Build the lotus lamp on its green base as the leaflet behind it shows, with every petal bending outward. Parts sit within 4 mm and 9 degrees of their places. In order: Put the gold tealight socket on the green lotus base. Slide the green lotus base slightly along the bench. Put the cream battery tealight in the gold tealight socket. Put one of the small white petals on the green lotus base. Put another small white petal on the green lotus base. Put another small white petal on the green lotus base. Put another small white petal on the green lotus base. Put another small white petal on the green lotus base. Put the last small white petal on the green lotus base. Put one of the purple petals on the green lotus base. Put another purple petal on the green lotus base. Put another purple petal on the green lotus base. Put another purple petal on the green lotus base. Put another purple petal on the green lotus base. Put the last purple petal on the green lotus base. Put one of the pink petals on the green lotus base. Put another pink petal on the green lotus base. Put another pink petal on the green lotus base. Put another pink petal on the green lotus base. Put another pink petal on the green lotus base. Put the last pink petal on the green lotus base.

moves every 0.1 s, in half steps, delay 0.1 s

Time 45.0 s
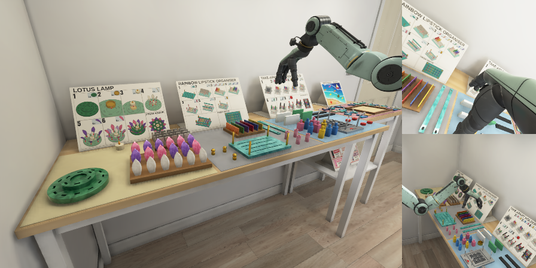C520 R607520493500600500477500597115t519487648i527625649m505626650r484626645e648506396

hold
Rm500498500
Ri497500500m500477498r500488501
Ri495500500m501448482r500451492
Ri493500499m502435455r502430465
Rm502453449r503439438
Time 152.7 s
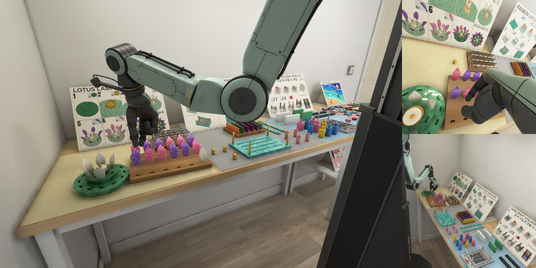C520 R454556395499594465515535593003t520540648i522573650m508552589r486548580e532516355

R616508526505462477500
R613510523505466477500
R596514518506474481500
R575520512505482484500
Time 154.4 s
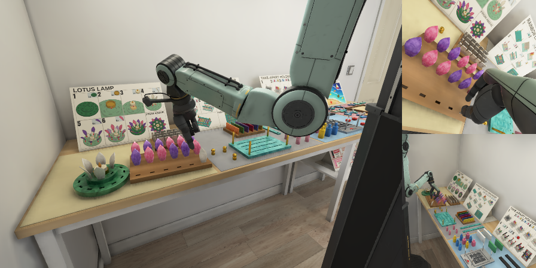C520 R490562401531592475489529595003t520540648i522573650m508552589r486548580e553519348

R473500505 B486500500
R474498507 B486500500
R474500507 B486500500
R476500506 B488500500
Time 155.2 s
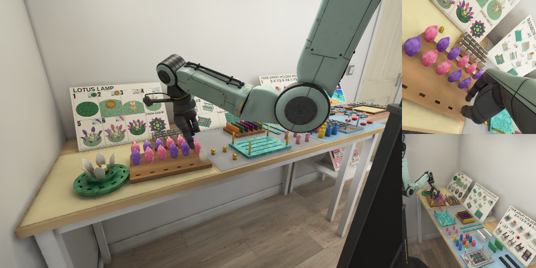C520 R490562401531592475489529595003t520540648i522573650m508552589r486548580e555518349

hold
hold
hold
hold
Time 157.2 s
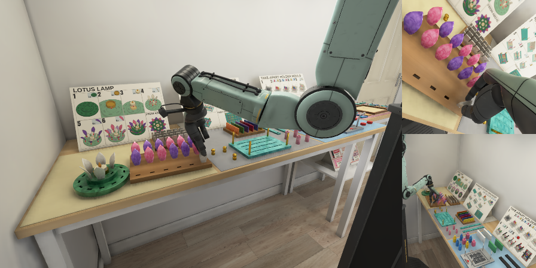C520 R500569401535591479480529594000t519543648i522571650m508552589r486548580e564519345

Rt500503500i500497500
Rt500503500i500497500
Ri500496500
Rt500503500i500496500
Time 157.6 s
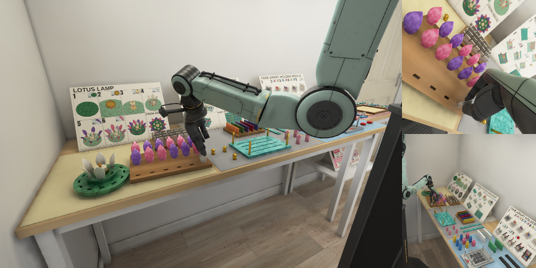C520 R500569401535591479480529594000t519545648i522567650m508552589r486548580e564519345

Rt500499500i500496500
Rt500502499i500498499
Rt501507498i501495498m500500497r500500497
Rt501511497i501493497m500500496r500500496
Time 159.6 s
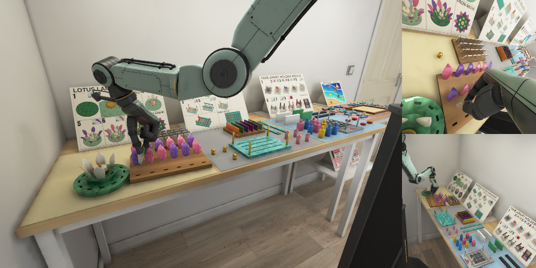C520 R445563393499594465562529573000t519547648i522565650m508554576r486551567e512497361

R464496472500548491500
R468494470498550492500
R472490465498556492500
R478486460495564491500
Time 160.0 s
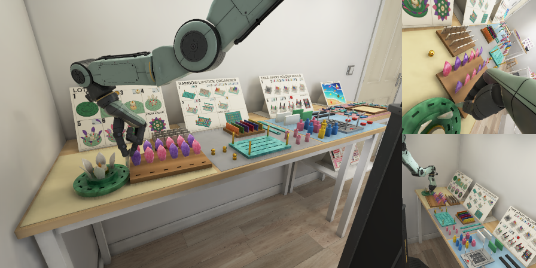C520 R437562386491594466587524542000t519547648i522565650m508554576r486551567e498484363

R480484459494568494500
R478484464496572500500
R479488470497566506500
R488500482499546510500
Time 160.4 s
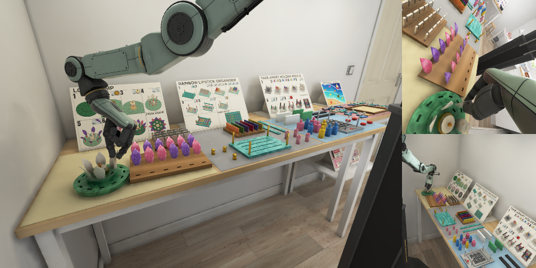C520 R431559378475593473597524492000t519547648i522565650m508554576r486551567e496480365

R493510492500526509500
R496510497498512505500
hold
hold
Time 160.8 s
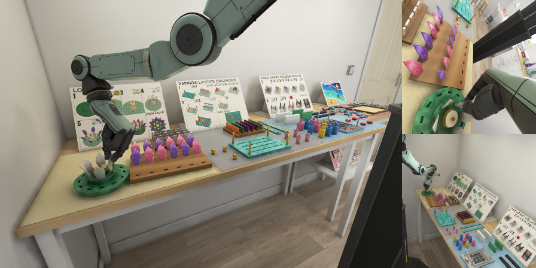C520 R430560377468592477594527480000t519547648i522565650m508554576r486551567e499484365

hold
hold
R502502499
R502506499499502498500
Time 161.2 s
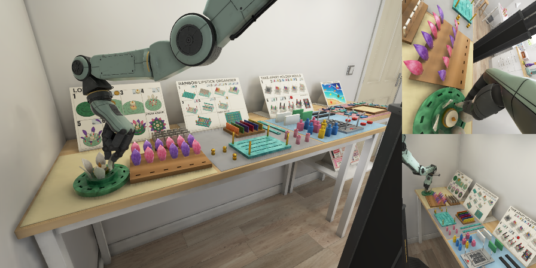C520 R430560377468592476594528480000t519547648i522565650m508554576r486551567e499484365

R501508497
R501508497501502497500
R502508499
R500508500500500500500
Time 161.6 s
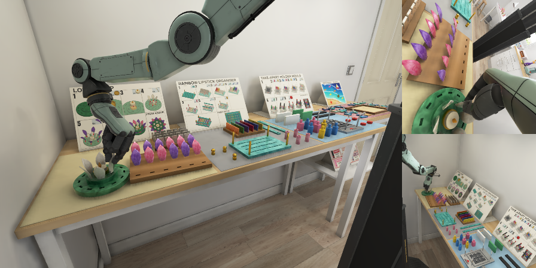C520 R430562377469592477594526478000t519547648i522565650m508554576r486551567e498483365

R500510500
R500510500
R500510500
R500510500
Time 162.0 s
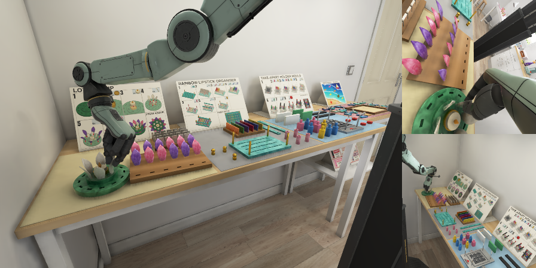C520 R430565376469592476594526478000t519547648i522565650m508554576r486551567e497482365

hold
hold
Rt502509497r500501500
hold
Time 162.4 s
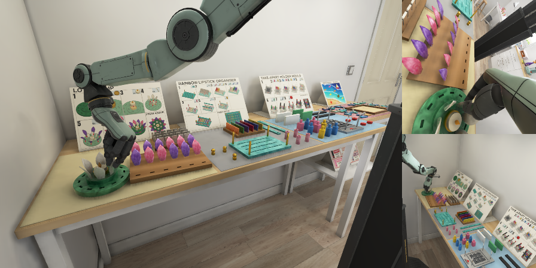C520 R430565376469592477594526479000t519547648i522565650m508554576r486551567e497482366

Rt501506498i501494498
Rt500501500i500499500r500499500
Rt500499500i500501500
hold
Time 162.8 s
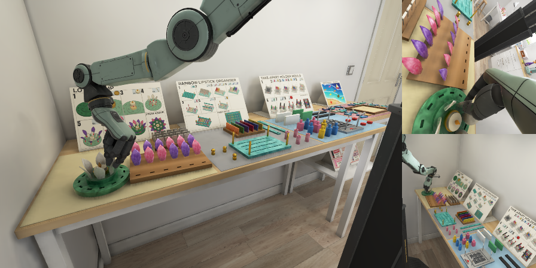C520 R430565376469592477594526479000t519546648i522567650m508554576r486551567e497482366

Rt500499500i500501500
Rt500499500i500501500
Rt500496500i499504500
Rt500495500i499505500m500498504r500499505
Rm500499504r500499506
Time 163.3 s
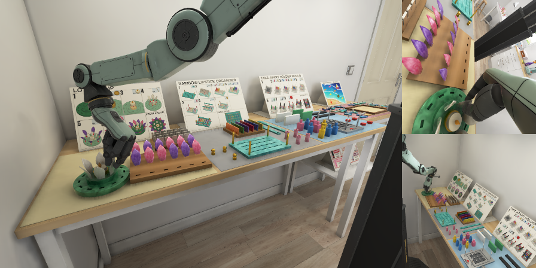C520 R430565376469592477594526479000t519542648i521570650m508554577r486551568e497482366

Rm500499509r500499506
R501496502m500500506r500499507
R505484504m500500504r500499506
R507474510m500500503r500499505
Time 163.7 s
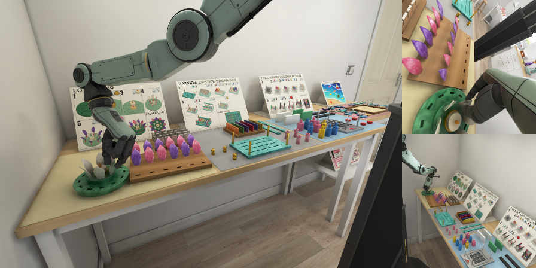C520 R431564377469592477594526479003t519540648i521572650m508553585r486549577e498483366

R508472514500494500500
R500474521498484501500m500500503
R484484534499468503500m499500503
R475488541499452507500
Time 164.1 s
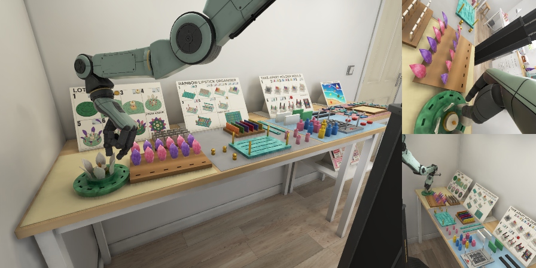C520 R430559382471592472596528491003t519540648i521572650m508552588r486548579e496480368

R482480535498438508500
R493470529495430507500
R499466523494426506500
R502468520495426503500
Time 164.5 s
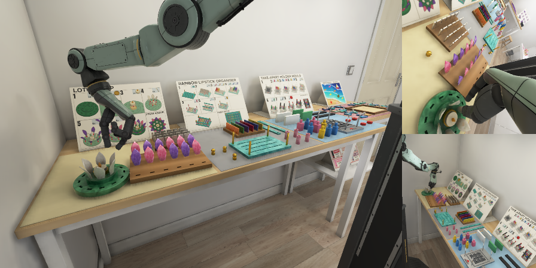C520 R429553388485589456586534538003t519540648i521572650m507552590r486548579e492474369

R502476517496426502500
R502484517496426502500
R504494516497426499500
R505504518497426499500
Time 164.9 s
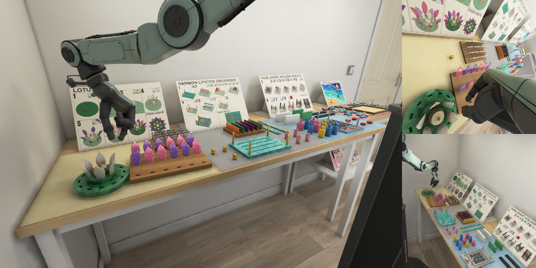C520 R431548392512587452551536578003t519540648i521572650m507552590r486548579e493476367

R505518518496426502500
R503530519496428500500
R503538514497442499500
R504536503498464501500
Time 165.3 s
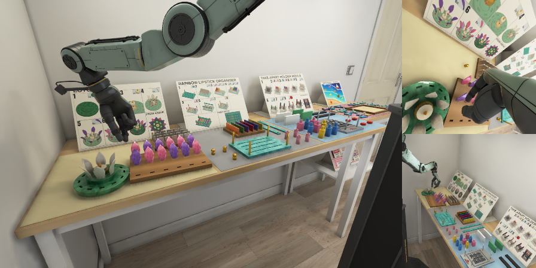C520 R433554397536585461505539592003t519540648i521572650m507552590r486548579e496480365

R507528496498484501500
R504514495
R501502497501500502500
R500500500
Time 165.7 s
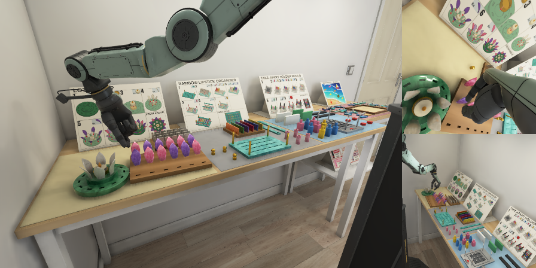C520 R433558396538585464498540592003t519540648i521572650m507552590r486548579e497482364

hold
hold
hold
R504500498 B501500500
R508500498 B504500500
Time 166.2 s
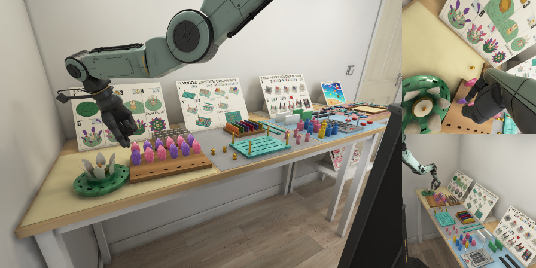C520 R434558396538585464498540592003t519540648i521572650m507552590r486548579e498483364

R514500497 B507500500
R516500496 B509500500
R520502496 B511500500
R524500494 B513500500
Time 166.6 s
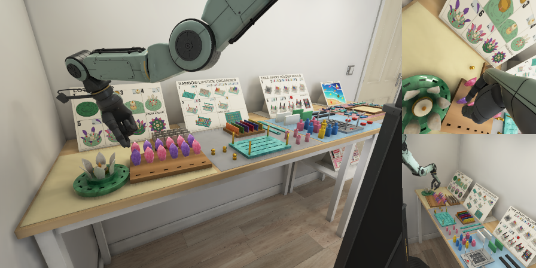C520 R434558396538585464498540592003t519540648i521572650m507552590r486548579e498488364

R527500492 B514500500
R528500494 B514500500
R527502495 B514500500
R524500494 B513500500
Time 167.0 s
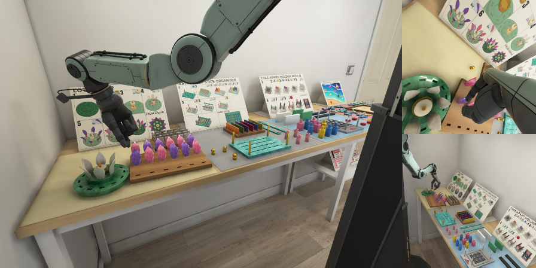C520 R434558396537585464498540592003t519540648i521572650m507552590r486548579e499495363

R522500495 B511500500
R519500497 B509500500
R514500497 B507500500
R508498498 B504500500
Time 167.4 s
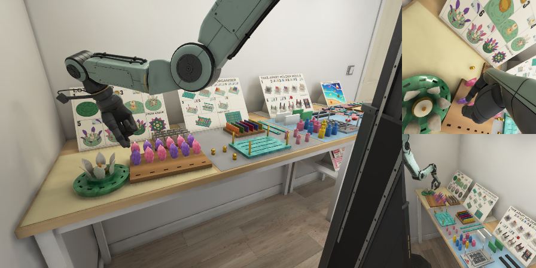C520 R433558396538585464498540592003t519540648i521572650m507552590r486548579e498498363

hold
R502500499
hold
hold
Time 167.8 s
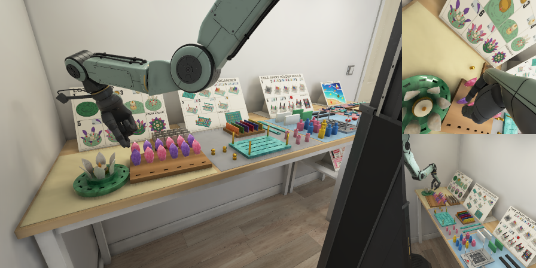C520 R434558396538585464498540592003t519540648i521572650m507552590r486548579e498498363

hold
R499498507495492496500
R500500516491480491500
R498516526486472487500
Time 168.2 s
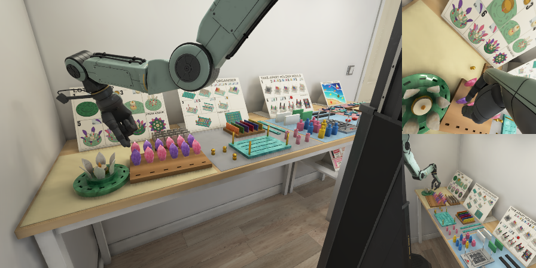C520 R434558398543582464493543590003t519540648i521572650m507552590r486548579e496496365

R500534530485470485500
R502534520489476488500
R505528509493486495500
R504516503497494499500
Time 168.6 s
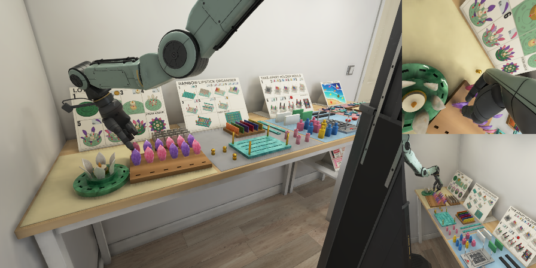C520 R435564402557574465482553583003t519540648i521572650m507552590r486548579e491490369

hold
hold
R500500500
R502502499
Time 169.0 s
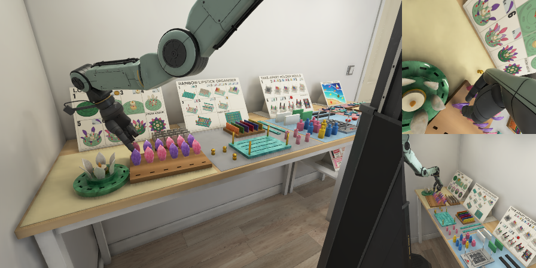C520 R435565402557574465481553583003t519540648i521572650m507552590r486548579e491490369

R509510495
R516518491
R518522490
R516520491t500501500i500498500
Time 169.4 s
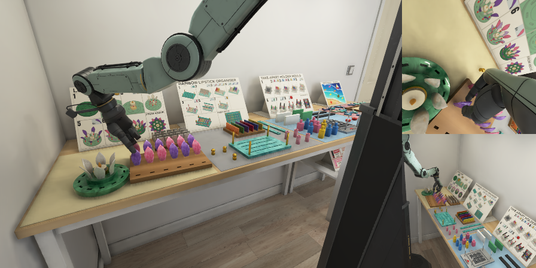C520 R438568401557574466481553583003t519540648i521572650m507552590r486548579e494493368

R509512495t501504500i501495500
R502504499i501495500
Rt500504500i500494500
Rt500504500i500494500
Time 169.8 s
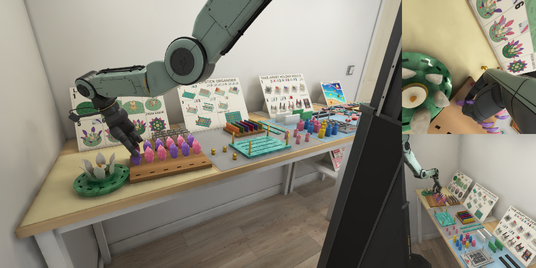C520 R439570400557574465481553583000t520544648i522567651m507552590r486548579e495494367

hold
Rt500501500
Rt501505498i501493497m501500498r500500498
Rt501509497i502490496m501500496r500500496
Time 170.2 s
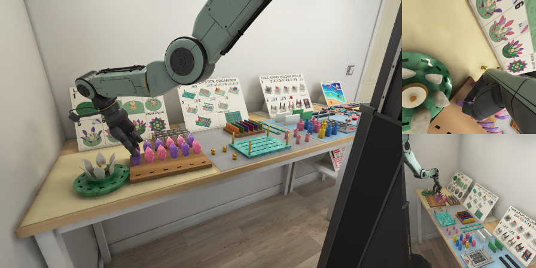C520 R439570400557574465481553583000t519544649i522564651m508552589r486548579e495494367

Rt501511496
R500498500t501511497i502490497m500500496r500500496
R500486500m500500496r500500497
R499472498m500500496r500500497
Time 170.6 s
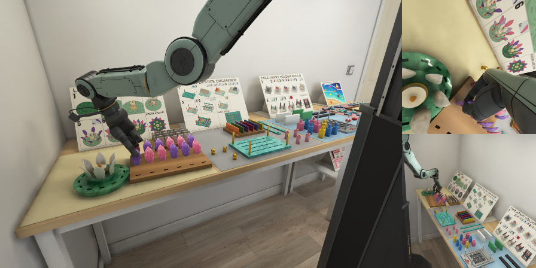C520 R439569400557574466481553583000t520546648i523565651m508553584r486549574e495494367

R497460499500506500500i501489496m500500496r500501497
R492458502502516499500
R481470503501540497500m500500496r500501497
R474486503500562496500
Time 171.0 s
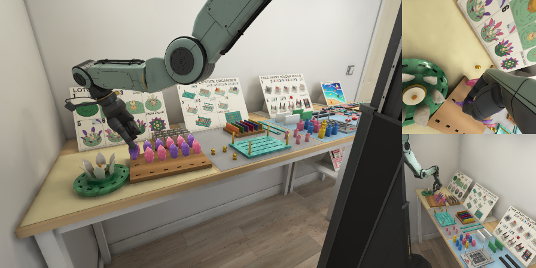C520 R437561400551575457495552585000t519545649i522564651m508553580r486550571e492491369

R474496503500572496500m500501497r500501497
R479502500501574497500
R492504493502572499500
R505504488504566503500t502510497m500501499r500501499
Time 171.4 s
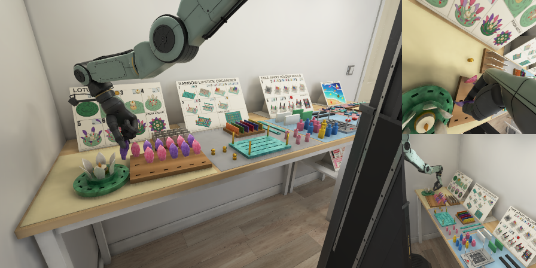C520 R431561399522574436543551575000t519545649i522564651m508554577r486551568e486482377

R510510490505546504500
R508518493502522504500
R503516496500508500500
hold
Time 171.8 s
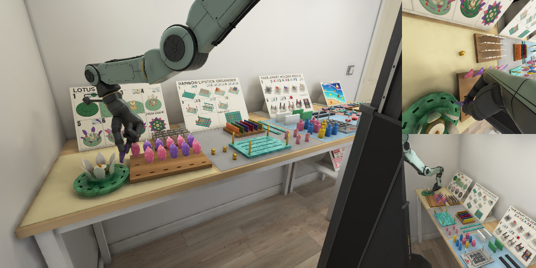C520 R432564397506576435558551564000t520545649i522564651m508554576r486551567e490487376

R498500501500500500500
hold
hold
R501502497
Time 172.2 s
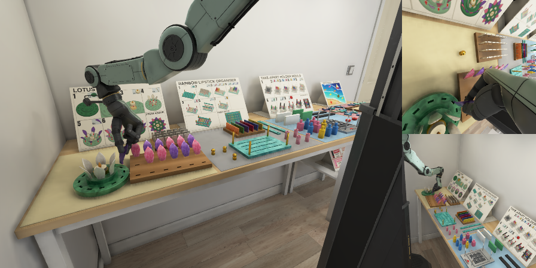C520 R432564397506576435558551564000t520545649i522564651m508554576r486551567e490487376

R498506496499500498500
R496508497
R496508497497500499500
R498508496
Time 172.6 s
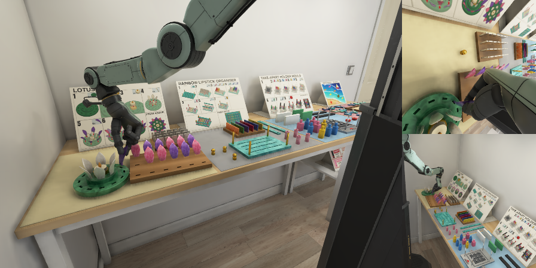C520 R431566396507575434558551563000t520545649i522564651m508554576r486551567e489485377

R499506498499500498500
R499506498
R497508499
R499512498
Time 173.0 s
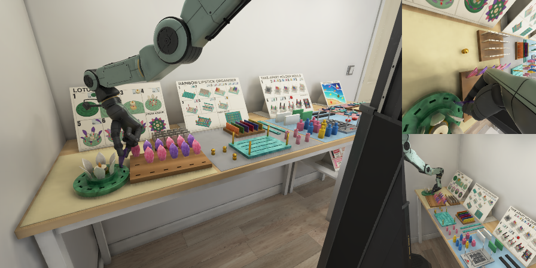C520 R431567396507574433559551563000t520545649i522564651m508554576r486551567e487482378

R500510500
R500510500
R498508501
R500506500
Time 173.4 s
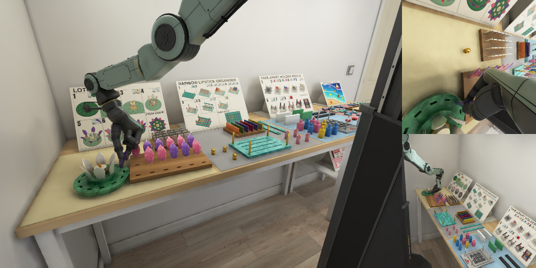C520 R431570396507574433559551563000t520545649i522564651m508554576r486551567e485480378

hold
hold
Rt502508497i501492497
Rt501503499i501497499
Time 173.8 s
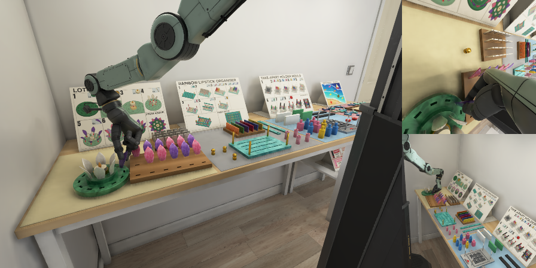C520 R431570396507574433559551563000t519545648i522564651m508554576r486551567e485480378

Rt500499500i500501500
hold
Rt500499500
Rt500499500i500501500
Rt500497500i499503500
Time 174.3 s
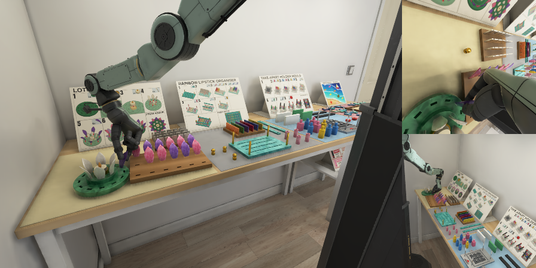C520 R431570396507574433559551563000t519543649i522566651m508554576r486551567e485480378

Rt501494500i499508499m500500502r500499503
Rt500495500i499507499m500498508r500499506
Rt500498500i499504500m500499505r500499506
R500498500t500501500m500499508r500499507
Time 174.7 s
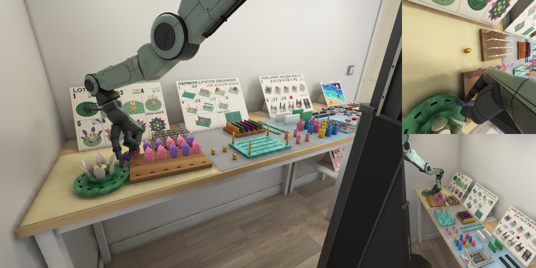C520 R431570396507574433559551563006t519538649i521573650m508553582r486550572e485480378

R498490508m500500506r500499506
R497480520500498500500m499500506r500499505
R498470530500494500500r500499503
R501464540499488503500m500500502
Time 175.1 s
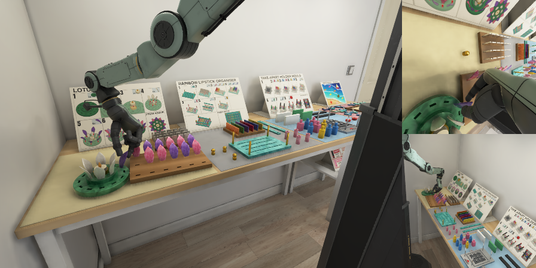C520 R431566400509574434557551564004t520540649i521573651m508553588r486549579e485479380

R507462555499470510500
R517464568496448514500
R521476573494438515500
R517490568492436514500
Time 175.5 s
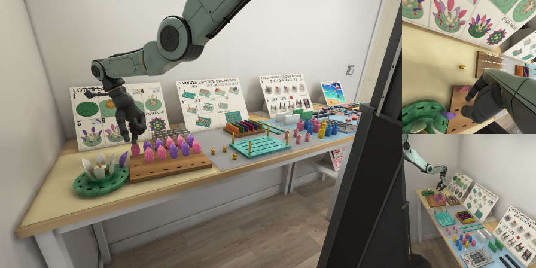C520 R434558414524574437527557578004t520540649i521573650m508553589r486548579e489482384

R515504560491438512500
R514514551491444509500
R516524534491458505500
R516526512495476503500
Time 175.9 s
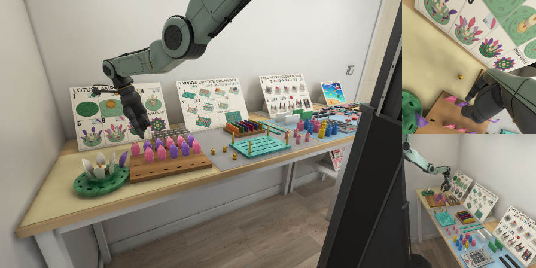C520 R439561426544571446491564576004t520540649i521573650m508553589r486548579e490479389

R511520496499490503500
R506510494501496502500
hold
hold
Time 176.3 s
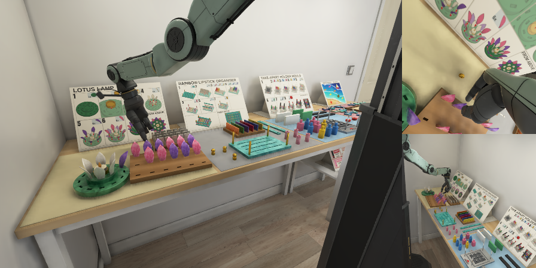C520 R441564426546572448486564575004t520540649i521573650m508553589r486548579e492481388

hold
R505510493
R512520484
R516522482
